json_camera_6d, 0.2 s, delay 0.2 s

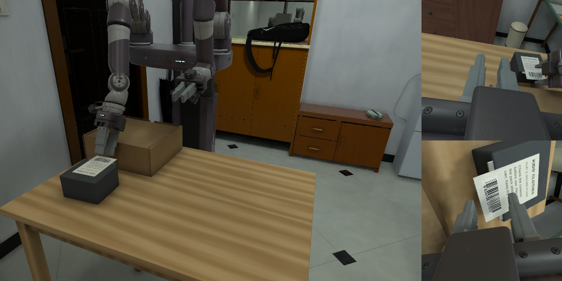R -339 34 904, -17 98 -8, -23 -12 -97, 45. L -100 -140 907, -36 58 -73, -93 -17 32, 20. Base. Camera 510, 4 -91 -41
{"right": {"position": [-0.339, 0.034, 0.904], "rotation": [0.958, 0.150, -0.244, -0.228, -0.118, -0.967], "gripper": 0.045}, "left": {"position": [-0.100, -0.140, 0.907], "rotation": [-0.059, -0.794, -0.605, -0.932, -0.173, 0.319], "gripper": 0.020}, "base": [0.000, 0.000, 0.000]}

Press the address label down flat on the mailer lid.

{"right": {"position": [-0.343, 0.056, 0.898], "rotation": [0.958, 0.149, -0.245, -0.229, -0.121, -0.966], "gripper": 0.045}, "left": {"position": [-0.101, -0.140, 0.907], "rotation": [-0.059, -0.794, -0.605, -0.932, -0.173, 0.319], "gripper": 0.020}, "base": [0.000, 0.000, 0.000]}
